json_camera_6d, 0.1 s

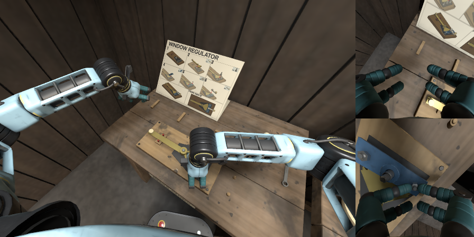R 62 206 514, 0 63 77, 2 77 -63, 8, tips 19 -12 110, 19 12 109, -19 11 109, -19 -12 109. L -179 -95 624, 12 18 98, 99 3 -13, 40, tips 19 28 112, 19 -28 112, -19 -28 112, -19 28 112. Base. Camera 1369, 0 -63 -77
{"right": {"position": [0.062, 0.206, 0.514], "rotation": [1.000, -0.018, 0.017, 0.024, 0.773, -0.635], "gripper": 0.008, "thumb": [0.019, -0.012, 0.110], "index": [0.019, 0.012, 0.109], "middle": [-0.019, 0.011, 0.109], "ring": [-0.019, -0.012, 0.109]}, "left": {"position": [-0.179, -0.095, 0.624], "rotation": [0.053, -0.983, 0.175, 0.991, 0.031, -0.129], "gripper": 0.040, "thumb": [0.019, 0.028, 0.112], "index": [0.019, -0.028, 0.112], "middle": [-0.019, -0.028, 0.112], "ring": [-0.019, 0.028, 0.112]}, "base": [0.000, 0.000, 0.000]}

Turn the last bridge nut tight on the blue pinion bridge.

{"right": {"position": [0.062, 0.201, 0.512], "rotation": [0.994, 0.084, -0.067, -0.107, 0.768, -0.631], "gripper": 0.006, "thumb": [0.019, -0.012, 0.111], "index": [0.019, 0.011, 0.109], "middle": [-0.019, 0.011, 0.109], "ring": [-0.019, -0.012, 0.109]}, "left": {"position": [-0.178, -0.095, 0.625], "rotation": [0.054, -0.983, 0.175, 0.991, 0.031, -0.129], "gripper": 0.040, "thumb": [0.019, 0.029, 0.112], "index": [0.019, -0.028, 0.113], "middle": [-0.019, -0.029, 0.113], "ring": [-0.019, 0.029, 0.112]}, "base": [0.000, 0.000, 0.001]}
